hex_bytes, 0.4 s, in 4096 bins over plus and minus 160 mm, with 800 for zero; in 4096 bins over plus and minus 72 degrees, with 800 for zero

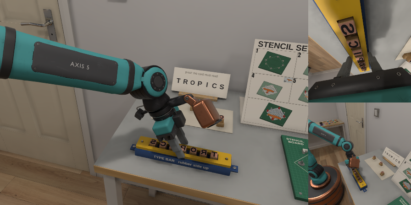R 88 499 529, 46 88 -13, 27 0 96, 47. Camera 542, 1 54 84, 100 -2 0

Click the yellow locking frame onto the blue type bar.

84B7F788F800800800AA7
